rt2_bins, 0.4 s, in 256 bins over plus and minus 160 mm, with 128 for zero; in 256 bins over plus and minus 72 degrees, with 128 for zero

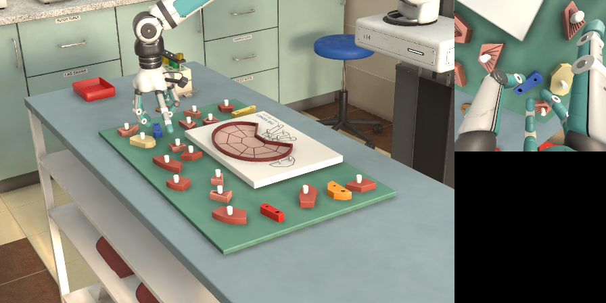R 737 -239 897, 0 0 -100, 91 -42 0, 38, tips 0 -27 146, 110 -35 132, 16 22 147, -16 22 147, -109 -35 133. Base. Camera 1436 1347 1586, -45 -79 -42, -86 52 -4

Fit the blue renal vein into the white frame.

0 130 131 129 129 127 129 194 128 128 128 128 128 128 128 128 128 128 128 128 128 128 128 128 128 128
